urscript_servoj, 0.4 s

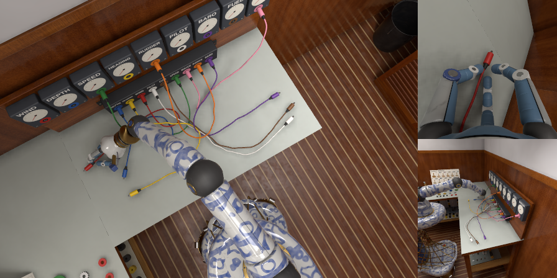R joints -5 72 17 59 52 49 -53, 660 341 876, 6 81 -58, 88 23 41, 18, tips 0 -17 146, 15 9 147, -15 9 147. Torso joints 561. Base. Camera 342 50 2018, 16 -9 -98, -50 -87 0
servoj([-0.0851, 1.2494, 0.2969, 1.0339, 0.9143, 0.8593, -0.9333])
rq_move(222)
set_thumb([0.000, -0.017, 0.146])
set_index([0.015, 0.009, 0.147])
set_middle([-0.015, 0.009, 0.147])
set_torso([0.561])
set_base([0.000, 0.000, 0.0000])

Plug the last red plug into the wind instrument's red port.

servoj([-0.0939, 1.2752, 0.3006, 1.0120, 0.9199, 0.8462, -0.9317])
set_index([0.014, 0.008, 0.147])
set_base([0.000, 0.000, -0.0002])
